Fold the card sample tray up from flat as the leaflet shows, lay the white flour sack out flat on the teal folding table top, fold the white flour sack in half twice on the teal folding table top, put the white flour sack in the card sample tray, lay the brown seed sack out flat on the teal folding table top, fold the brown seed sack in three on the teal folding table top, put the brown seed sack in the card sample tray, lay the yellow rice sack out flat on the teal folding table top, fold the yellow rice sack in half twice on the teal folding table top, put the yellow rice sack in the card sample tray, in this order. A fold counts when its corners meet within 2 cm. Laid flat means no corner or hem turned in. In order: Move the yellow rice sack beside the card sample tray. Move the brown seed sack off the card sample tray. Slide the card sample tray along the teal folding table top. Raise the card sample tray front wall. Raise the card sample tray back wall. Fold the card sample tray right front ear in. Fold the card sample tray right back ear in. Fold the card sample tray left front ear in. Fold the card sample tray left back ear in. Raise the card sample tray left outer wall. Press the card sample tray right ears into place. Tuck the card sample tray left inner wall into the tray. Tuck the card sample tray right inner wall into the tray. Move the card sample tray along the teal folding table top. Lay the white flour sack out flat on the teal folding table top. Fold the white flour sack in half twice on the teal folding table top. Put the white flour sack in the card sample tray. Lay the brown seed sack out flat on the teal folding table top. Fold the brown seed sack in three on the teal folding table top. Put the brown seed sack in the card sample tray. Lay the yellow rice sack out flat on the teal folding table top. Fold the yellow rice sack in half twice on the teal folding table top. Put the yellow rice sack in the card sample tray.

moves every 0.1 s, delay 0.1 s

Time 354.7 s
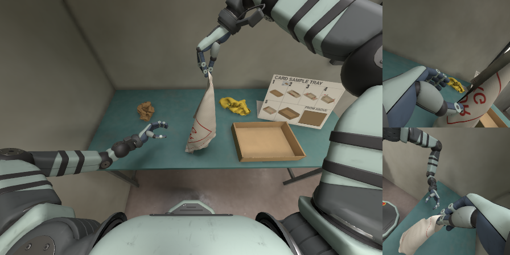C555 R511557343507596474401509507000t514536606i519545606m503540605r489538602e563521289 L465627332600509502502500400050t513492605i518429605m503429606r490429602e383579273 E500555

hold
hold
hold
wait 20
L511499507500502497500t500498500i500502500m500503500r500502500
L521499515500504495500t500495500i500506500m500506500r500506500
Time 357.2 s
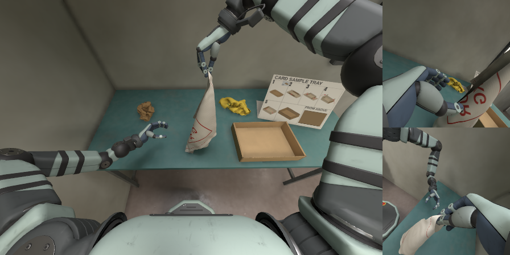C555 R511557343507596474401509507000t514536606i519545606m503540605r489538602e563521289 L465627332600509502502500400050t513492605i518429605m503429606r490429602e383579273 E500555

L525499519500505495500t500491500i500509500m500509500r500509500
L524499519500505494500t500489500i500511500m500506500r500510500
L524499518499504494500t500496500i500505500m500506500r500505500
L524499518499504495500t500496500i500504500m500505500r500504500
L524498518500504495500t500497499i500503499m500502499
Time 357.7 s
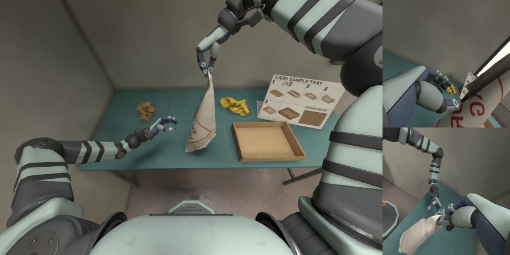C555 R511557343507596474401509507000t514536606i519545606m503540605r489538602e563521288 L477626342600498493493500400030t513482605i518441605m503439606r490440602e393585284 E500555

L522498516500504495500t501486496i500509498m500504498
L514499510500502496500t500498500i500501500m500501500
Lt500495499i500502500m500502500
L501499499500500500500t499505502i500496501m500499501
hold
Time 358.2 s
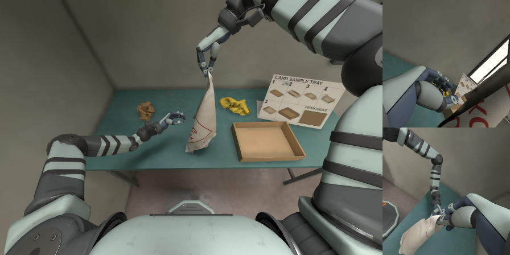C555 R511557343507596474401509507000t514536606i519545606m503540605r489538602e563521288 L485626349599491488488500401019t513475604i518445605m503443605r490442602e402591291 E500555

hold
hold
Lt500501500
hold
R501499498
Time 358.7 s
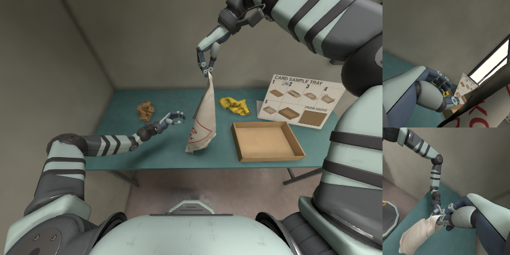C555 R511557343507596474401509507000t514536606i519545606m503540605r489538602e563521288 L486626350599491488488500401024t512479605i518443605m503442605r490442602e402591291 E500555

L500499498
hold
hold
hold
hold
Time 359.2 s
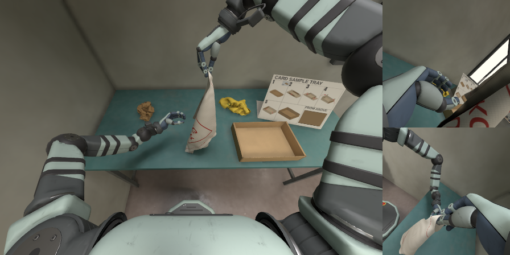C555 R511556343507596474401509507000t514536606i519545606m503540605r489538602e563521288 L485626350599491488488500401024t512479605i518443605m503442605r490442602e402591291 E500555

hold
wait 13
L510494501500498499500
L519490503500496497500
L522489503500495496500
L521490502499495497500
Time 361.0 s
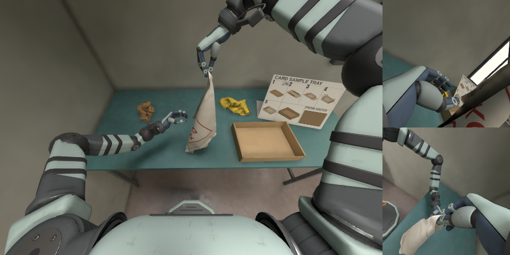C555 R511556343507596474401509507000t514536605i519545606m503540605r489538602e563521288 L489624351599489491491500400024t512479605i518442605m503442605r490442602e404591292 E500555

L519492500
L516494499
L514496498
L515497498
L515497498
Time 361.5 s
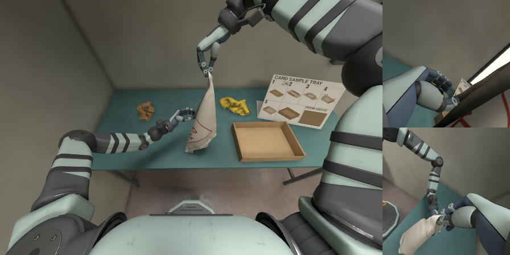C555 R511557343507596474401509507000t514536605i519545606m503540605r489538602e563521288 L499620352599486495495500400024t512479605i518442605m503442605r490442602e408591295 E500555

L514498498
L509498498
hold
hold
hold
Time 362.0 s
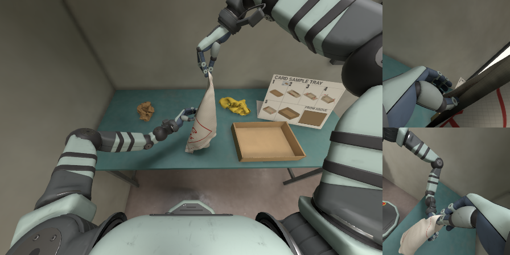C555 R511557343507596474401509507000t514536605i519545606m503540605r489538602e563521288 L504619352599486495495500400024t512479605i518442605m503442605r490442602e411591297 E500555

hold
hold
hold
hold
hold
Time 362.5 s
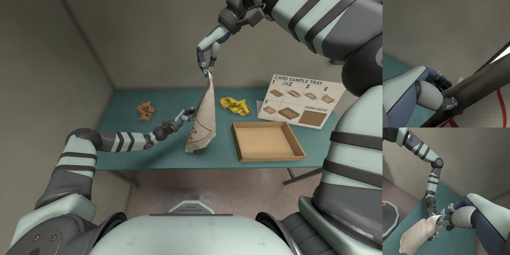C555 R511556343507596474401509507000t514536605i519545606m503540605r489538602e563521288 L504619352599486495495500400024t512479605i518442605m503442605r490442602e411591297 E500555

hold
hold
hold
hold
L500499498
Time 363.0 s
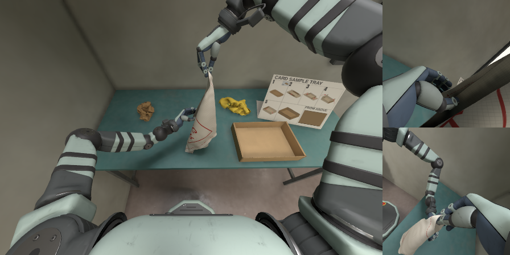C555 R511556343507596474401509507000t514536605i519545606m503540605r489538602e563521288 L504619352599486495495500400024t512479605i518442605m503442605r490442602e411591297 E500555

hold
hold
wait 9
Lt500499500m500501500r500501500
Lt500495500i500504500m500504500r500504500
Lt500494500i500505500m500506500r500505500
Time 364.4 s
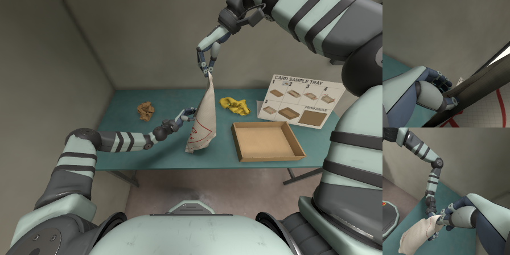C555 R511556343507596474401509507000t514536605i519545606m503540605r489538602e563521288 L504619351599486495495500400024t512479605i518443605m503443605r490442602e411591297 E500555

Lt500495500i500505500m500506500r500506500
Lt500495500i500505500m500506500r500506500
Lt500495500i500505500m500506500r500506500
Lt500495500i500505500m500506500r500506500
Lt500495500i500506500m500506500r500506500
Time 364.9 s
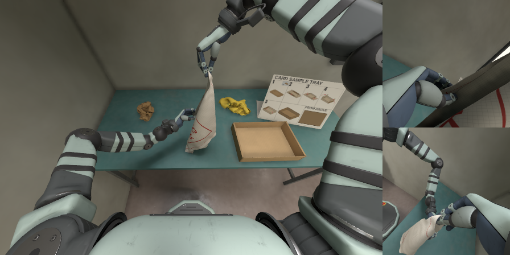C555 R511556343507596474401509507000t514536605i519545606m503540605r489538602e563521288 L504619351599486495495500400007t513470605i518451605m503452606r490451603e411591297 E500555

Lt500495500i500506500m500506500r500506500
Lt500494500i500506500m500506500r500506500
Lt500493499i500507498m500507499r500506499
Lt500492499m501504498
Lt502475491i498513495m501509495
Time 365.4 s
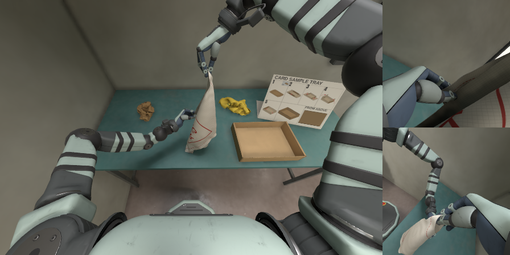C555 R511556343507596474401509507000t514536605i519545606m503540605r489538602e563521288 L504619351599486495495500400000t512469606i518457606m502457607r489461602e411591297 E500555

Lt505459478i497520489m502514491r500501500
Lt508448466i497527483m503517490
Lt508451467
Lt507454468
Li496528483
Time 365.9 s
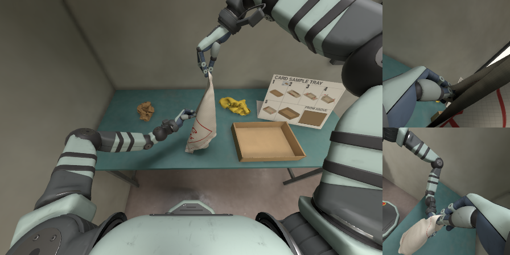C555 R511556343507596474401509507000t514536605i519545606m503540605r489538602e563521288 L504619351599486495495500400000t513463605i518458606m503461605r489462602e411591297 E500555

hold
hold
hold
hold
hold
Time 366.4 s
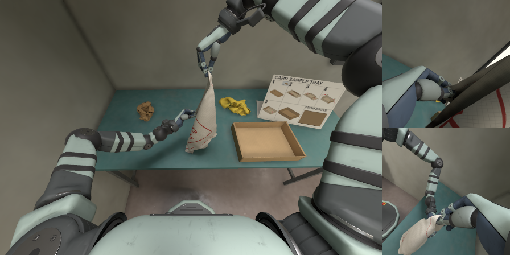C555 R511556343507596474401509507000t514536605i519545606m503540605r489538602e563521288 L504619351599486495495500400000t513463605i518457606m503462605r489462602e411591297 E500555

hold
hold
hold
hold
hold
hold
